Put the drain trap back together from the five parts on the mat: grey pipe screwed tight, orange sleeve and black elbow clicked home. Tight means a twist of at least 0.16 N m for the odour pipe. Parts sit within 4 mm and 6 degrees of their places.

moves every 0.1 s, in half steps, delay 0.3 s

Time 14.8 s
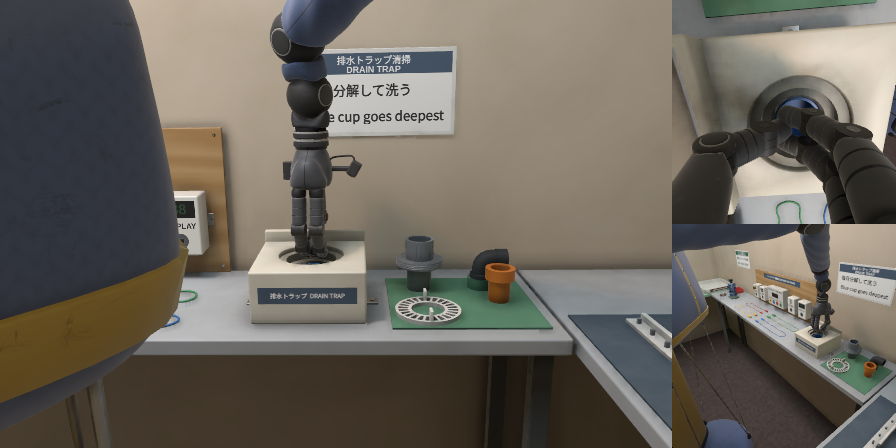C514 R488574490501600500482500402000t500497672i515503675m485502675e538436408

Rt500505496i500497498m500498498
Rt500500499i500501500m500502501
Rt500494502i500506503m500507503
Rt500493502i500507503m500508503
Rt500491503i500508503m500509503
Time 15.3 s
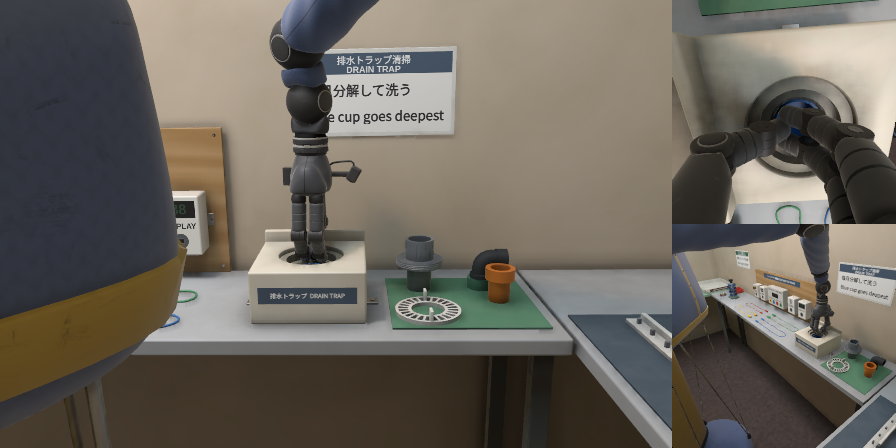C514 R488576490501600500482500402000t500495672i515504675m485504675e538437409

R498500496t500490502i500509501m500509501
R497500494t500490502i500509501m500509501
R497498494
R497498494i500503500m500503500
R497496494500498500500t500496502
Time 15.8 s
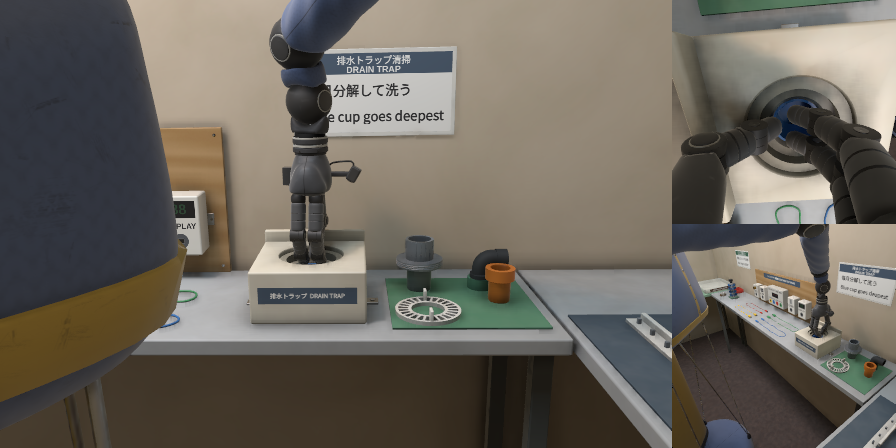C514 R488576489501600500482500402006t500485675i515514678m485514678e538437409

R498484496500486500500m500499500
R500472498500474500500t500499501i500499500
R502464500500468500500t500501500m500499500
R508462499500466500500t500497500i500505500m500505500
R526468503500466500500t500489500i500513500m500513500e505472493
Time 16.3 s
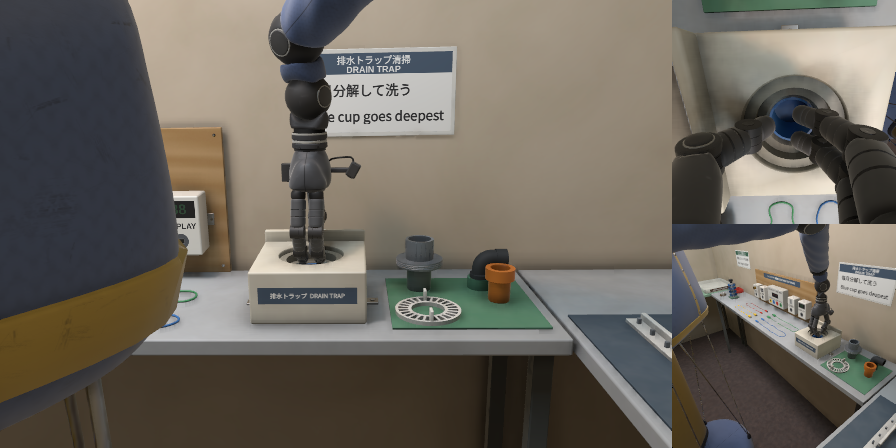C514 R488573488501600500489500401017t500479677i515518678m485519678e538435408

R547474509500468500500t500480500i500521500m500521500e523492488
R568480513500468500500t500480500i500520500m500520500e531498485
R584482515500468500500
R592484518500466500500
R592488518500466500500
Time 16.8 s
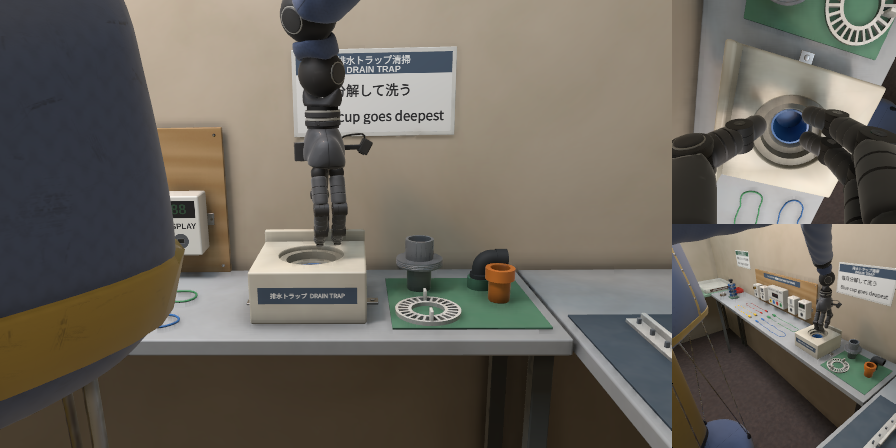C514 R495564490501600500520500402044t500466677i515532679m485532679e541427406

R594492518500468498500e527506485
R590494517500468498500e525518489
R584500515500468500500e513510495
R572502514500466500500e508510497
R549506511502466498500e508520499
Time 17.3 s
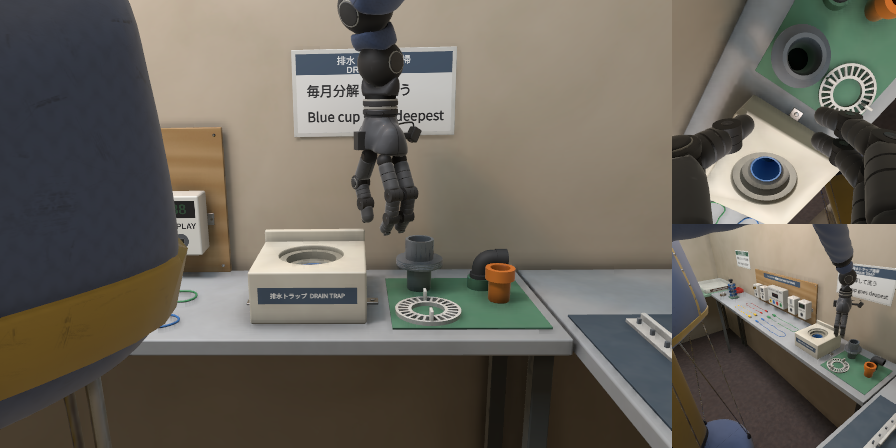C514 R520561495501600500549499413063t500456677i515542679m485542678e548424402

R531510507502470498500e502516502
R514506502500482498500e494508505
hold
hold
hold
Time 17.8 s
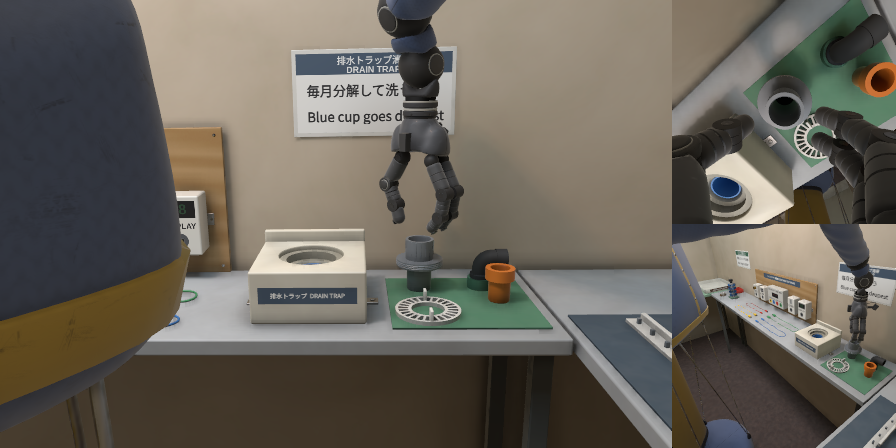C514 R536562498500600500572500431063t500456677i515542679m485542678e551427400

R498514504
R499530506e497540508
R498542504e505558506
R498546500
R498538498
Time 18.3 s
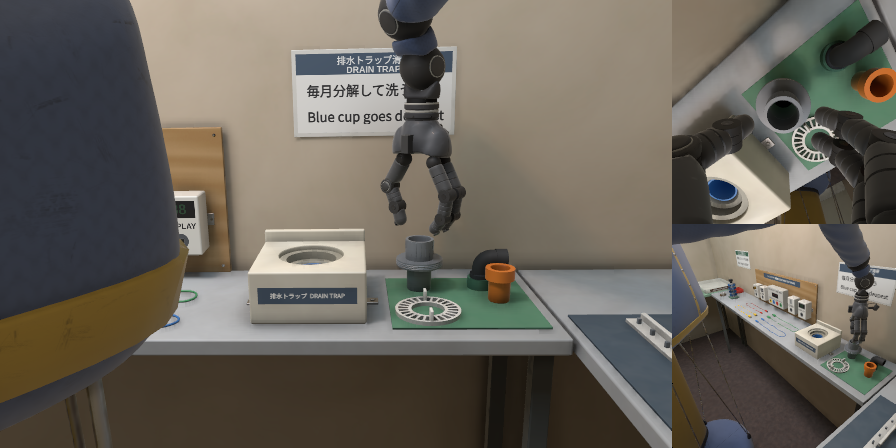C514 R536564498501600499573499431063t500456677i515542679m485542678e551428400

R498524498
R496516498
R496512498
hold
hold
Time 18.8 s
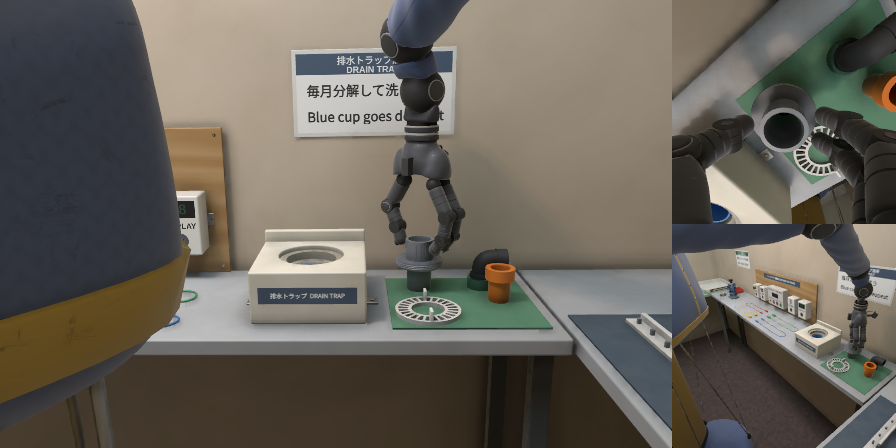C514 R536573498501600499573499431063t500456677i515542679m485542678e551438401

Rt500505500i500495500m500495500
Rt500513500i500487500m500487500
hold
Rt500511497i500491498m500491498
Rt500526491i500480494m500480494
Rt500539483i500470489m500470489
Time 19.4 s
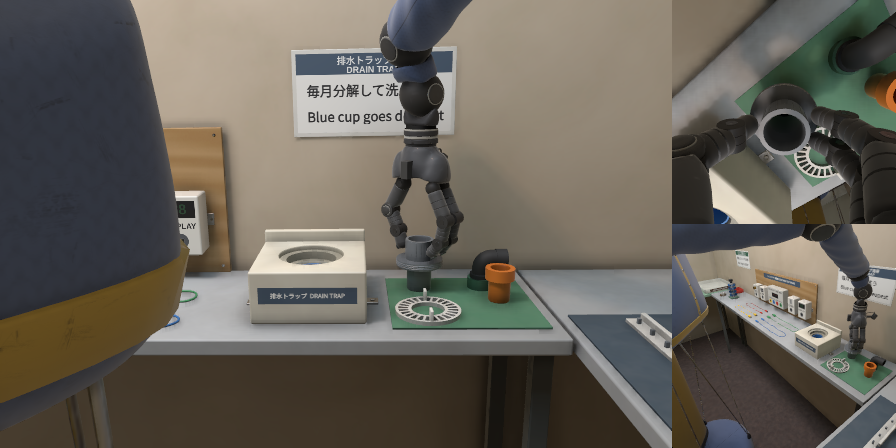C514 R536574498501600499573499431049t500463677i515535679m485535679e551439402

Rt500536485i500472490m500472490
Ri500471490m500471490
Rt500532487i500472491m500473491
Rt500531487i500473491
Rt500530488i500474492m500474492
R498498498500496500500t500529489i500475492m500475492
R498484498500484500500
R496468498500472500500
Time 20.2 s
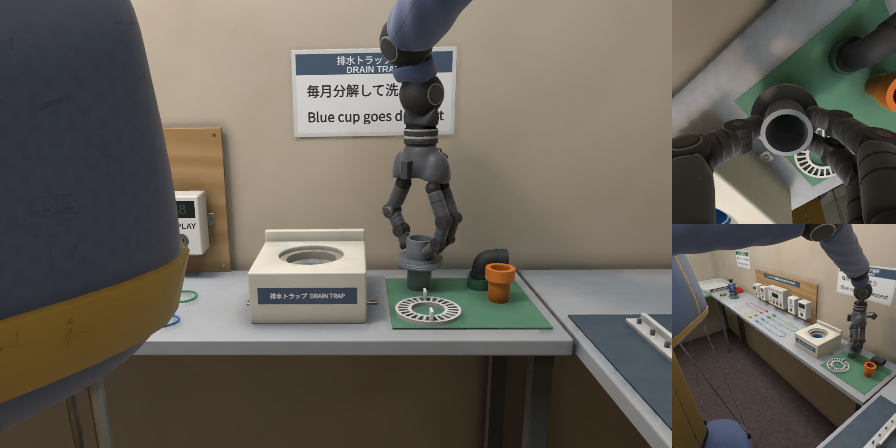C514 R536574498501600499573499431040t500469676i515531678m485532678e551439402

R490450499500466500500
R481436496500464500500m500476492
R461428490500464500500
R442428484500464500500
R423442480500466500500
